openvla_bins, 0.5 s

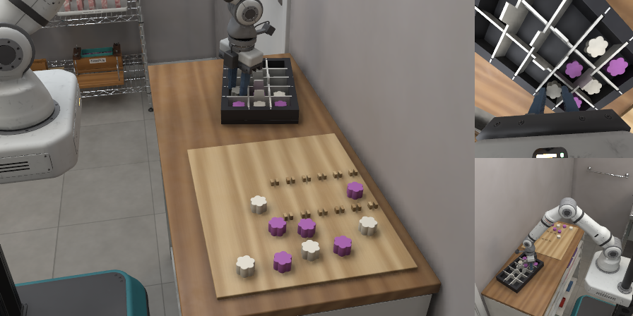R 1 -184 1423, -8 76 64, 70 50 -51, 31. Base. Camera 723, -1 -82 -57

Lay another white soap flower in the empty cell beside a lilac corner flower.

128 132 132 110 138 114 62 128 128 128
